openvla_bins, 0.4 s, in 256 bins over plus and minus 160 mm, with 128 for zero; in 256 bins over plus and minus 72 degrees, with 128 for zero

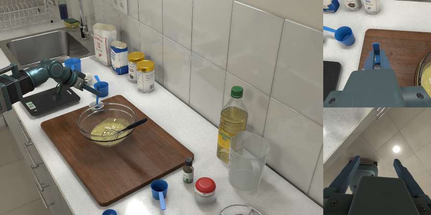R -49 544 626, 1 84 55, -24 53 -81, 80. L -260 -60 1420, 50 31 81, 72 36 -59, 11. Camera 1748, -1 -83 -55

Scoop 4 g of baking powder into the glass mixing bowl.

128 128 128 128 128 128 255 122 129 128 128 128 128 0
